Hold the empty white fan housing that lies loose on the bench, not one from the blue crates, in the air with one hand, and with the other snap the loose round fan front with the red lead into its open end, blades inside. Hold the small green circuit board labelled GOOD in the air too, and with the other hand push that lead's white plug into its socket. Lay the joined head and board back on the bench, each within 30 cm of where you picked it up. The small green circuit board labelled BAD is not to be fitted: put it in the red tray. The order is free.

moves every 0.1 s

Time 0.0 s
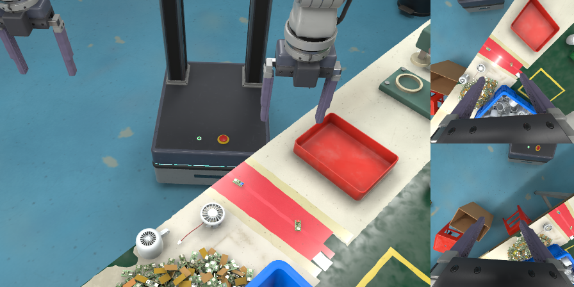C551 R423629397500600500600500496080e428566422 L533629369500600500600500496080e534566394

R500499501 L500499501500500500497
R503499498498497498500 L501499500498500500500
R506498493496493496500 L502499499495500500491
R512497486491487492500 L505498498491501501500
R518495479487480488497 L507496498486501501489
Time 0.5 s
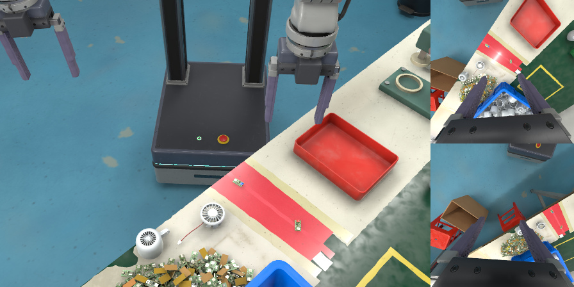C551 R426629394507600493599493508077e427566423 L534629368500600492600500495067e534566397

R522491475484475486500 L509494497483501501500
R524487472483473485500 L508491497481501501494
R524483472482473484500 L509489496481501502500
R524480471482473483497 L509486496481501502493
R524476471482473483500 L510484495481501501500
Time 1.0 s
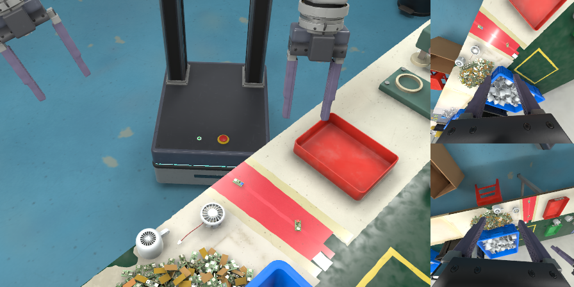C551 R437622380539589477582478553074e420566420 L538625366497593463600501493051e540566413

R524474471483473484500 L509481495481501501493
R524472472483473484500 L509479495481501501500
R525469472483473484500 L509477496481501501494
R524467472483473484500 L509475496481501501500
R524466472482473484497 L509473496481501502493
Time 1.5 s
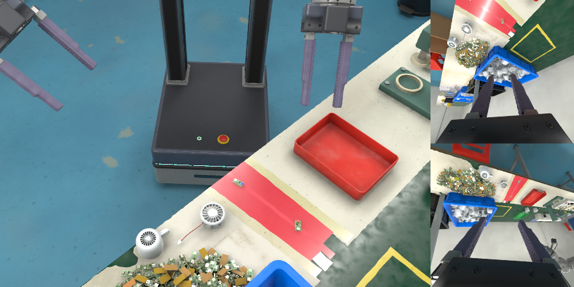C551 R448609366570568480544481588074e412566406 L542615364495577437600500492034e544566427

R523465472483473484500 L509471496482501502500
R524465472483473484500 L509470496482501502497
R521470476486477486500 L508473496484500501500
R516477482489483489500 L506478497487500501500
R509485490493490493500 L503486499492500500500
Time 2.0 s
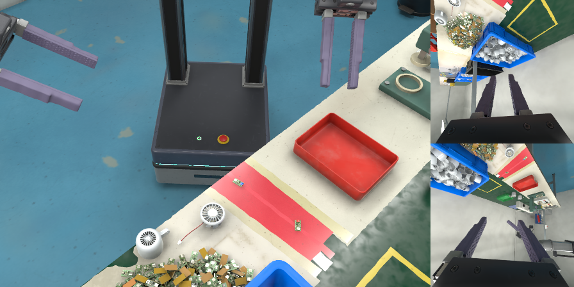C551 R458596355588548496506498600071e409566383 L546603361492559420600500491028e549566436

R504492496 L502492500
L501496501498500500500
hold
L500499501
hold
R500499501
hold
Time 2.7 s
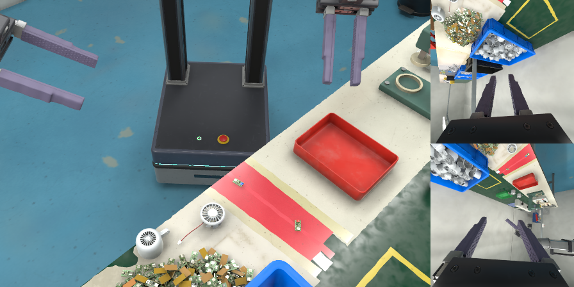C551 R458595354589546497504500600071e409566381 L546602361492557419600500491028e549566438

R500499502
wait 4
R500500501 L500501501
R500503501e500506499 L500504501e500506500
R500508501e500510499 L500508501e500510500
R501512501e500514499 L500512501e500514500
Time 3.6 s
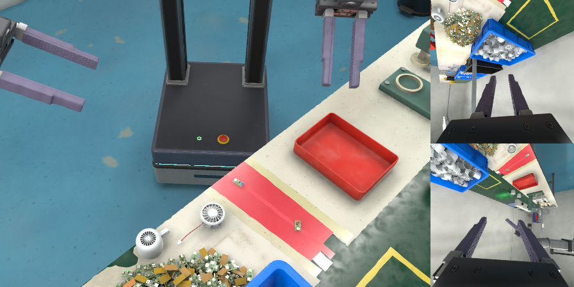C551 R458597354589546497504500600071e409568381 L546604361492557418600500490028e549568438

R501516501e500518499 L501516501e500518500
R501520501e500521499 L501520501e500521500
R500524501e500524499 L501524501e500524499
R500527501e501525499 L500528501e500525498
R500530500e501526499 L500531501e500526497
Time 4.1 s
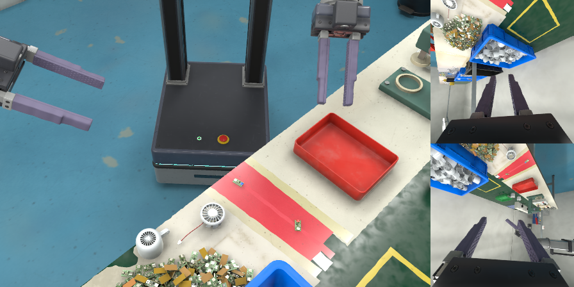C551 R458606354589546497504500600071e410578381 L546613362492557418600500491028e549578438

R500529500e501525498 L500529501e500525497
R500527501e501525499 L500528501e500525498
R500526501e500525499 L500527501e500525499
R500527501e500525499 L500528501e500525498
R500527501e500525499 L500528500e500525499
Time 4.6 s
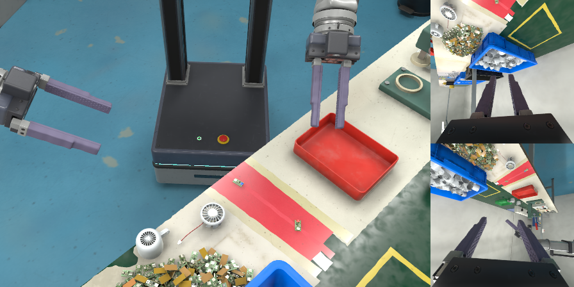C551 R458620354588547497504500600071e410590381 L546627362492559419600500491028e549590437

R500527501e500525499 L500527500e500525499
R500526501e500525499 L500527501e500525500
R500526501e500525499 L500527501e500525500
R500526501e500525499 L500527501e500525500
R500527501e500525499 L500527501e500525499
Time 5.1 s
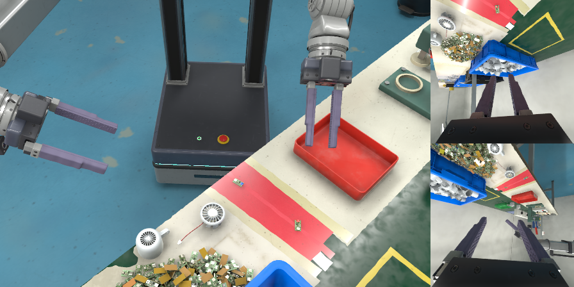C551 R458633354588547497504500600071e410603381 L546640361492559419600500491028e549603437

R500527501e500525499 L500528501e500525499
R500526501e500525499 L500526501e500525500
R500525501e500525499 L500526501e500525500
R500526500e500525499 L500527501e500525500
R500527500e500525499 L500527501e500525499
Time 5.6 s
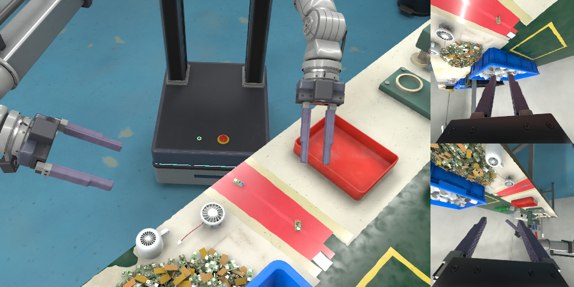C551 R458644354588547497504500600071e410615381 L546651362492558419600500490028e549615437

R500527500e501525499 L500527500e500525499
R501526501e501525499 L500527501e500525499
R500527501e501525499 L501528501e500525499
R500527501e500525499 L501527501e500525499
R500526501e500525499 L501526500e500525499
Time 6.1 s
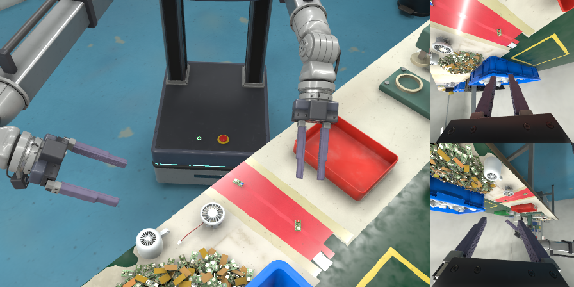C551 R458658354588547497504500600071e410628381 L546665362492559419600500491028e549628437

R500526501e500525499 L500527500e500525499
R500525501e500525499 L500527501e500525499
R500527501e500525499 L500527501e500525499
R500527501e500525499 L500527501e500525500
R500526501e500525499 L500527501e500525500
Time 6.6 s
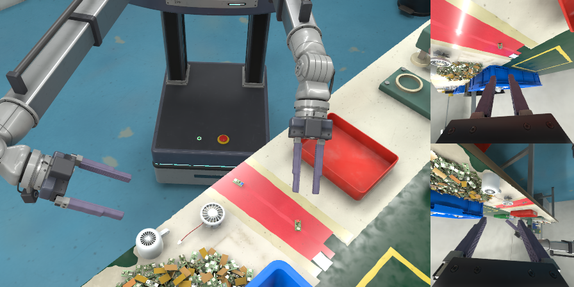C551 R458670354588547497504500600071e410640381 L546677362492559419600500491028e549640437

R500526500e500525499 L500527501e500525499
R500525500e500525499 L500526501e500525500
R500523501e499525499 L500524500e500525500
R500520501e499525499 L500520500e500525502
R500515501e499519499 L500515501e500519502
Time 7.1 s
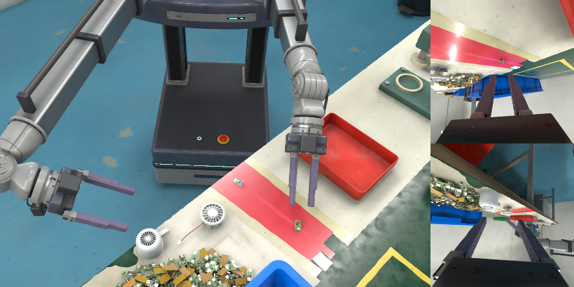C551 R458682354589546497504500600071e409653381 L546689361492558419600500490028e549653437

R500510500e500512499 L500510501e500512501
R500505501e500507499 L501506501e500507500
hold
hold
hold
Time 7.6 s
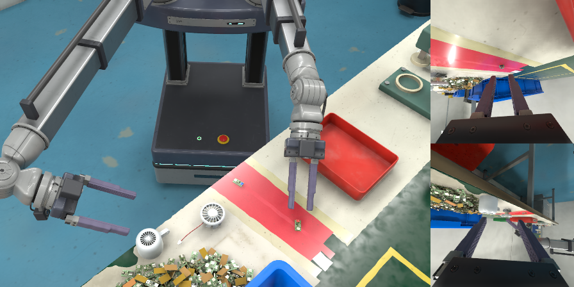C551 R458685354589546497504500600071e409656381 L546692362492557418600500491028e549656438

L500502497502500500500
L499505492504500500497
L499510486506500499500
L499513485508500499500
L499513488508500499500
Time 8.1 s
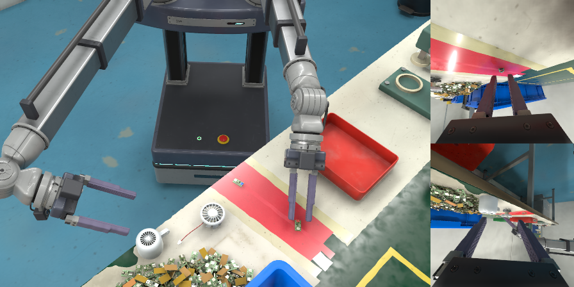C551 R458685354589546497504500600071e409656381 L546697356493564424600500491025e549656431

L499511493507500500500
L500507498505500500500
L500505500504500500500
hold
hold
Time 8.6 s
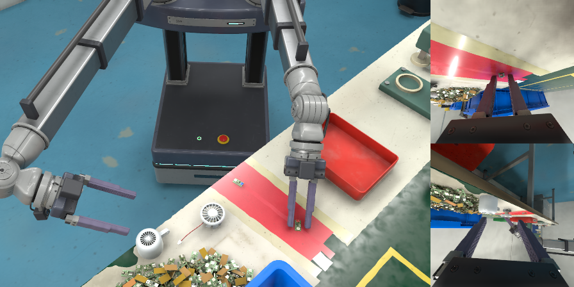C551 R458685355589546497504500600071e409656381 L546700355493569428600500491025e548656425

hold
L500500501500500500485
hold
hold
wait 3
L499498500499500500500
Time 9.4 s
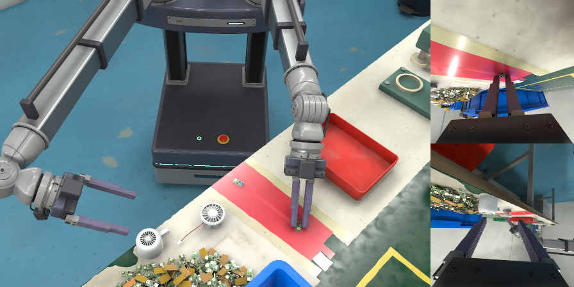C551 R458685355589546497504500600071e409656381 L546700355493569428600500491013e548656425

L499491500495500500500
L500480501489500501500
L504467505482500502500
L510460512478500502500
L521466523482499502500
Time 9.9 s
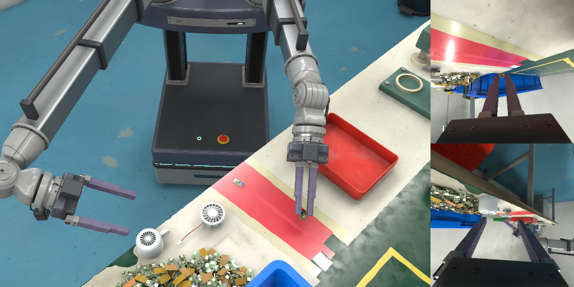C551 R458685354589546497504500600071e409656381 L548688358492550414600500491013e550656435

L532480534490498501500
L540491541
L543496544498498500500
L544498545499498500500
L543500544500498500500
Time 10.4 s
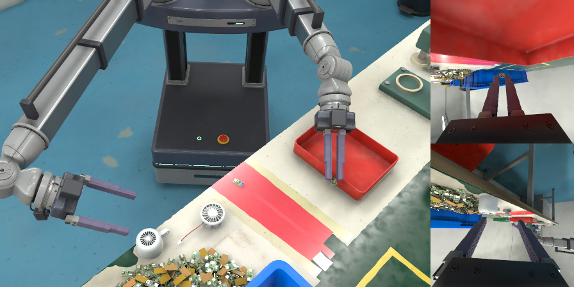C551 R458685354589546497504500600071e409656381 L565685375494545411600500494013e563656456

L538507538504498500500
L531516532509498499500
L519527519515499499500
R500499500 L509532509519499499500
L504527502516499499500
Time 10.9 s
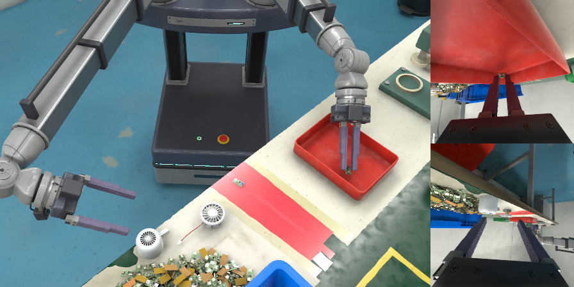C551 R458685355589546497504500600071e409656381 L577694388496559420600500495013e572656462

L501516500510500499500
L500506500
L499502501502500500500
hold
hold
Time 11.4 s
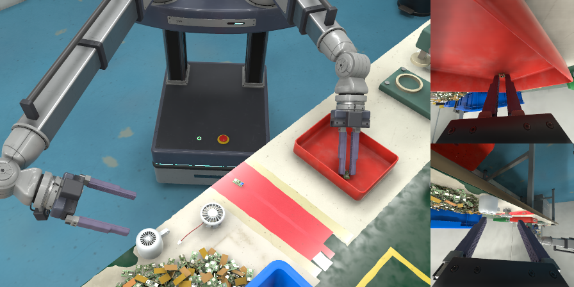C551 R458685354589546497504500600071e409656381 L578698388497567425600500496013e572656459

L500499500
hold
hold
hold
L500498500
hold
hold
L500499501500500500510
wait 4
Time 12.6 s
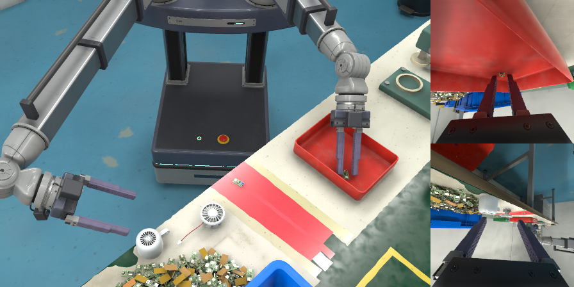C551 R458685354589546497504500600071e409656381 L578698388497566425600500496023e572656459

hold
L500497500499500500505
R500498500 L500489500494500500500
R500498499 L499479501488500501508
R500498497 L494466500482501501500
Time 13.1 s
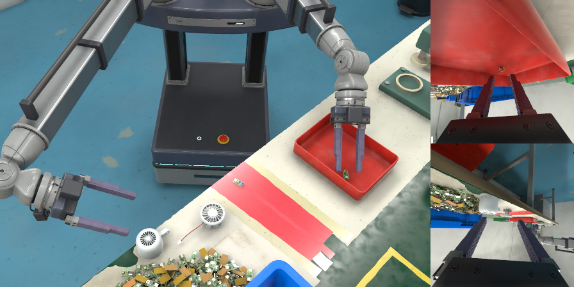C551 R458685354589546497504500600071e409656381 L577695388497561421600500496036e572656461

R500498496500499500500 L486459498479501501506
R500498495 L471466493483501500500
R500498495 L455481489491501500505
R500498495 L443492484
R500498495 L439497483499502500505
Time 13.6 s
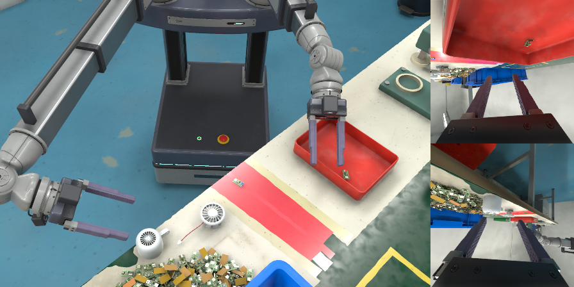C551 R458685351589545498503500600071e409656378 L559683383495543410600500494051e560656465

R500498495500501500500 L438499483
R500498495 L439499484500503501506
R500498495 L439499484
R500498494 L439500483500503500505
R500498494 L438500483
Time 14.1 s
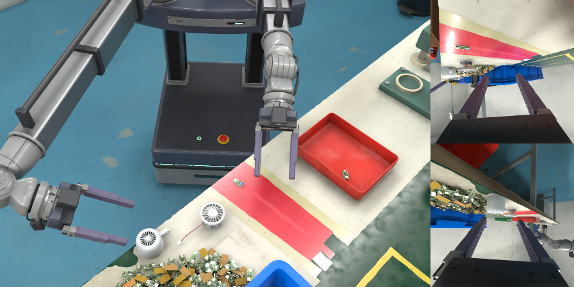C551 R458685349589545497504500600071e409656376 L530684375492543410600500491063e538656457

R500498495 L439500483501502500505
R500497495500500499500 L438500483501502501500
R500497496 L441500484501503500500
R500498496 L452499487
L467499492
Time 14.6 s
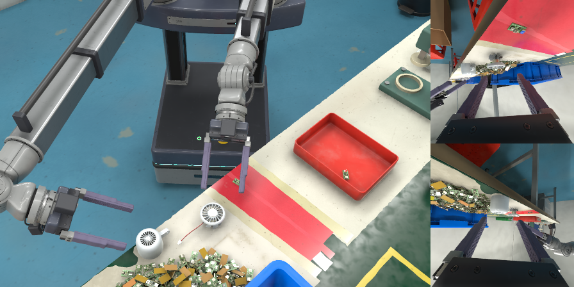C551 R458685346590544497504500600071e409656373 L505684368489544411599499488068e517656448

R500499499 L483499496
L494499499500501501503
hold
L501498501
hold
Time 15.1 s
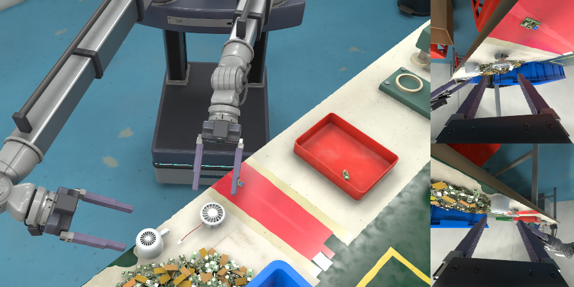C551 R458685346589545497504500600071e408656373 L500684367488544411599500487071e514656447

hold
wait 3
R504502500500500502497 L500501497501500500500
R509506499500500504500 L499504492503500499496
R516511497500499507500 L499509486505500499500
R519515496500499509500 L499512482507500499494
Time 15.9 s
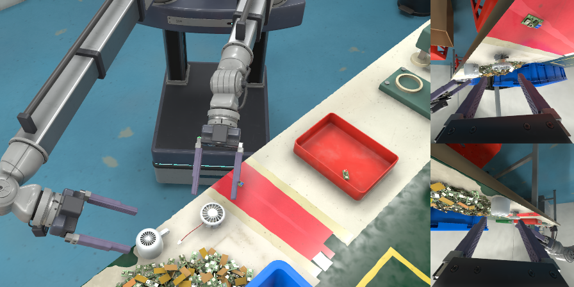C551 R461687345588548497503500600069e412656372 L500686364488547412599500487070e513656443

R520516496500500509495 L499513483507500499500
R516514498500501509495 L499511486506500499500
R512510500500500507500 L499508492505500499500
R507506500 L500505495
R503502500500500502500 L500502499502500500500
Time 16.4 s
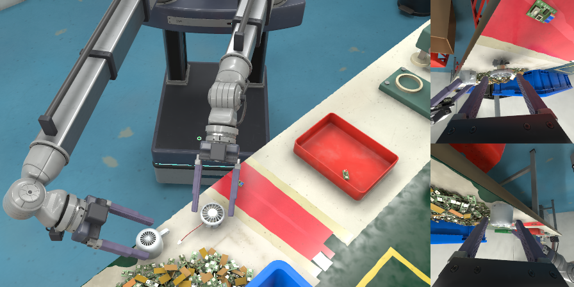C551 R468693344581558498503500600063e422656371 L499691358489555417599500487065e512656434

hold
hold
R500499501
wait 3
R500499501500500500481 L500499500500500500482
hold
hold
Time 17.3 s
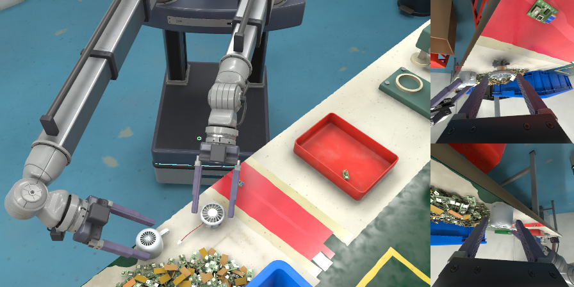C551 R468694344580559497503500600063e422656371 L499692357489556418599500487065e512656433

R501498500 L500499501
hold
hold
R500497501 L500498501
R500491501500500496500 L500493501497500501493
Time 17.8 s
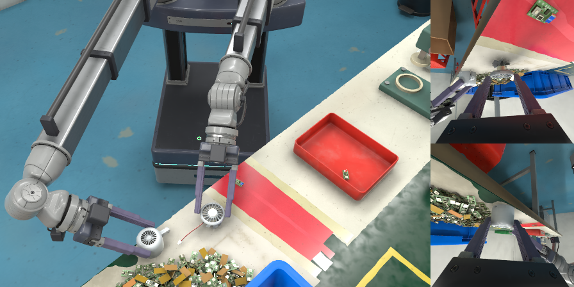C551 R468694344581559497503500600051e422656371 L499691357489556418599500487052e512656433

R500484501501501492490 L500486501493499502504
R500478501506507488500 L500480501490497507500
R502477501513513487500 L499478500490495513500
R503482502521519489500 L499482498494492521500
R505488502526523492500 L498489497499490527500
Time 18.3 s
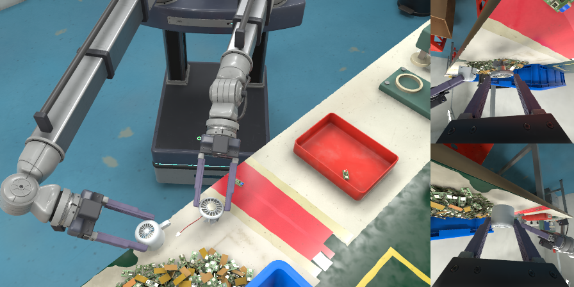C551 R469686344588546493517483597051e419657374 L499684357487544411599514492052e513657437

R506493502529526494500 L498494496503489531500
R506494502530526493500 L497495496504490532500
R506494502531526492500 L497495496505490532500
R506494502531525491500 L497496497505490532500
R506494502530525489500 L498496497506490532500
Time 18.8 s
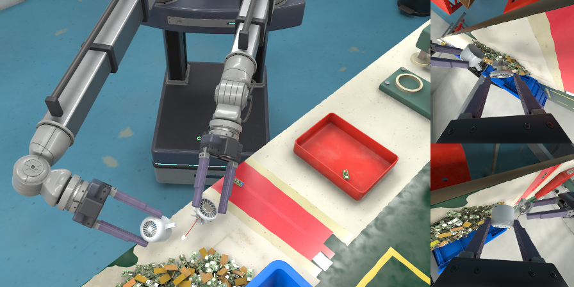C551 R471684345588543477547438563051e422657384 L497682355480541411578561511052e515657435

R506494502529525489500 L498496497506490532500
R506494502529525488500 L498496496506490531500
R506494502529524486500 L497496496507490531500
R505494502529524485500 L497496496507490532500
R505494502529524484500 L497495497508490532500
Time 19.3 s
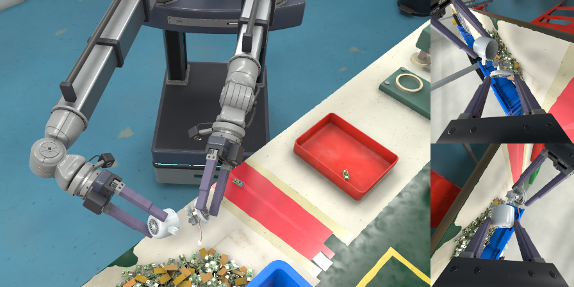C551 R474682345584539462544411505051e426657394 L496681353474539412534589530052e517657433

R506494502527523484500 L497495497508491531500
R506495502526522484500 L497496497508492530500
R505495502521518486500 L498496497507493524500
R503496501515513490500 L499497498505495517500
R502497501508507494500 L500497499503497509500
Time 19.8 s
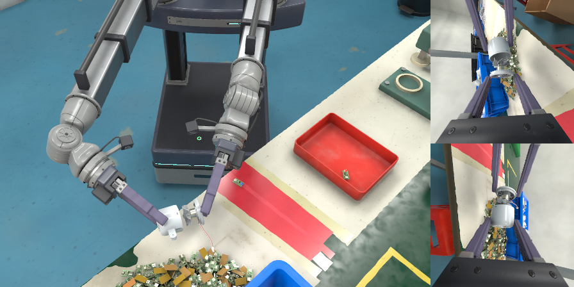C551 R476680346578537450517410460051e431657402 L495680351469537413489590542052e519657431

L500498500
hold
hold
L500498501500500500500
R501499501 L499498501
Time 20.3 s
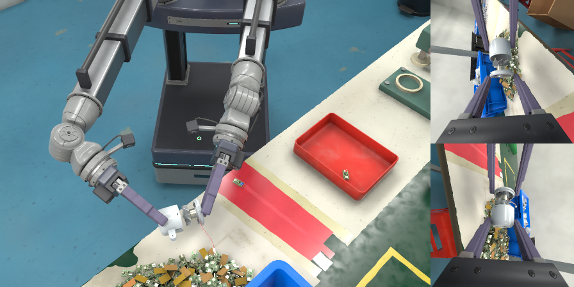C551 R477680346578537449514411457051e432657403 L495680351469537413486589543052e519657431

R502499502 L498498500
R505498503 L495499499
R508498504 L493499497
R509498504 L492499497
R508499503 L493498498500500501500
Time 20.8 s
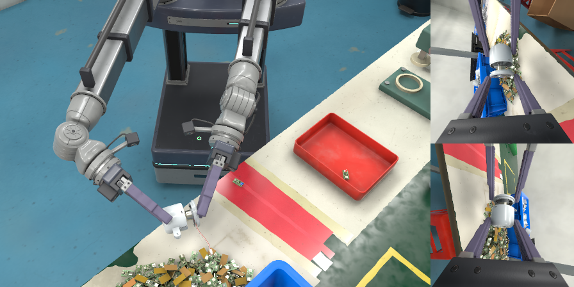C551 R479680347578537449514411457051e434657404 L493680350469537413486589543052e517657430

R505498502 L495498500
hold
L499499500
hold
R500499501
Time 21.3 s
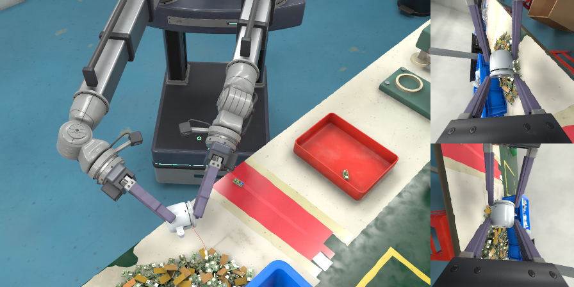C551 R480680347578536449514411457051e435657404 L491680350468537413485589543052e516657429

hold
hold
L500499502
L499499502
R502498501 L497499501
R503498501 L496498500
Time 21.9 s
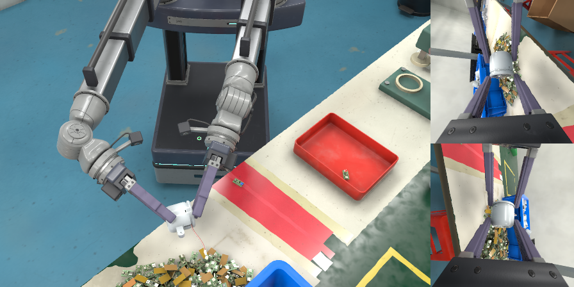C551 R480680348578537449514411457051e435657404 L490680350468537413485589543052e515657429

R504498502 L497498500500500500500
R503499502 L497498500
R505499502 L496499500
R506498502500500500500 L495498499
hold
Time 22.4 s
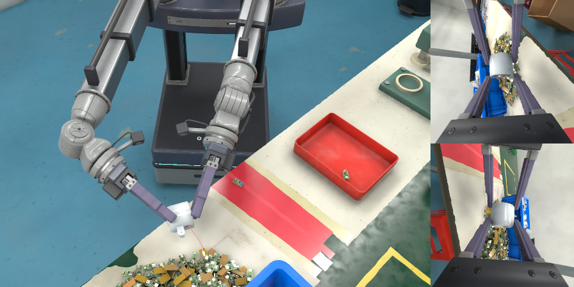C551 R481680348577537448514411457051e436657405 L490680350469537412486589543052e514657429

hold
hold
R505498502 L497498500
R503498501 L498498501
R502498501 L500498501
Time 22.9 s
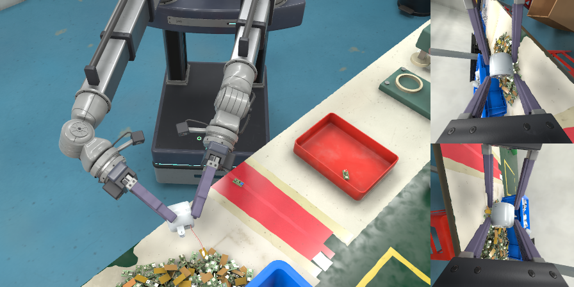C551 R481680348577537448514411457051e436657405 L490680350469537413486589543052e515657429

R500498500 L501498501
L502498501
hold
hold
hold
L499499501
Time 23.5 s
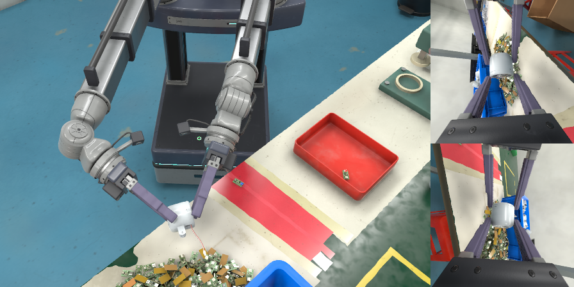C551 R481680348578536449514411457051e435657405 L490680350468537413485589543052e515657429

R498499500500500501517 L498499500
hold
hold
hold
hold
